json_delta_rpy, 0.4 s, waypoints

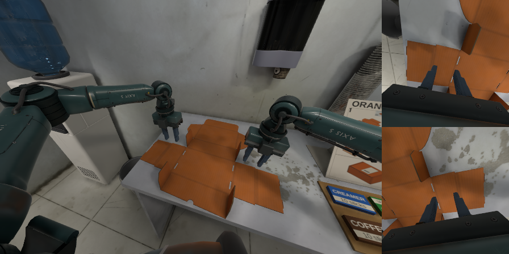R 463 -114 86, 1 11 -99, -15 -98 -11, 40. L 508 213 85, -1 -10 -99, -13 -99 10, 40. Base. Head 15 35. Camera 114 23 446, 79 21 -58, 26 -97 0

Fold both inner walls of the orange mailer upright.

{"right": {"position": {"x": -35.8, "y": -83.8, "z": -42.8}, "rotation": {"roll": -0.2, "pitch": 0.5, "yaw": 0.1}}, "left": {"position": {"x": -12.5, "y": 89.2, "z": -41.7}, "rotation": {"roll": 0.2, "pitch": 0.1, "yaw": -0.1}}, "base": {"forward": -0.1, "left": 0.0, "turn_left": 0.0}}
